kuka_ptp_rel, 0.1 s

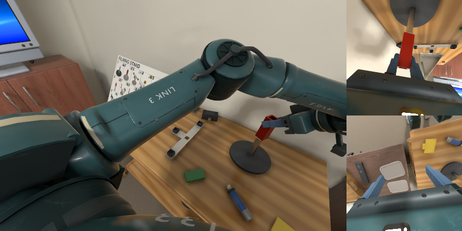R joints 95 68 -69 120 -75 111 -125, 358 -294 253, 0 0 -100, 0 100 0, 110. L joints 105 -14 -113 56 -99 104 -55, 552 9 194, 34 63 -70, -88 48 1, 29. Torso joints 356. Base. Head 39 39. Camera 96 53 494, 60 48 -63, 62 -78 0

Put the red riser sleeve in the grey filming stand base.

R: PTP_REL {A1 -0.07, A2 -0.04, A3 -0.05, A4 -0.16, A5 -0.09, A6 -0.03, A7 -0.14}
L: PTP_REL {A1 -0.54, A2 -0.27, A3 -0.29, A4 -0.49, A5 -0.18, A6 -0.31, A7 -0.01}
L: GRIP(0.0)
